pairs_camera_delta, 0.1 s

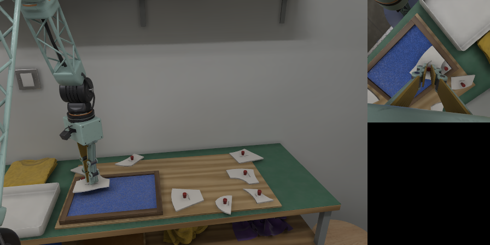R -347 203 1102, 2 92 39, -74 -25 62, 13. Base. Camera 691, -1 -92 -39

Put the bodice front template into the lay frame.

position x=+1 y=+0 z=+1 rotation rx=-0.1 ry=-0.3 rz=+0.3 grip=-13 | base forward=+0 left=+0 turn_left=+0.0
